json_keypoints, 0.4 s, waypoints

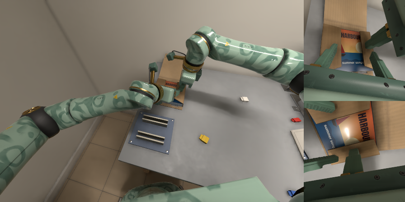R 520 -195 47, 7 7 -100, 90 -43 3, 0. L 512 -132 57, 56 -58 -59, -61 -77 18, 78. Base. Head -9 53. Camera 190 -11 428, 59 -9 -80, -15 -99 0
{"right": {"points": [512.3, -203.5, 166.7, 511.1, -190.6, 47.0, 529.1, -199.2, 47.6]}, "left": {"points": [444.6, -62.5, 127.9, 482.7, -169.8, 66.0, 541.8, -94.2, 48.3]}, "base": [0.0, 0.0, 0.000], "head": [-0.150, 0.932]}

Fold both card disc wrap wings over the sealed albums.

{"right": {"points": [518.6, -189.9, 160.7, 512.4, -189.0, 40.5, 530.4, -197.6, 41.1]}, "left": {"points": [437.2, -75.5, 112.6, 481.1, -174.1, 40.9, 541.1, -97.1, 38.2]}}
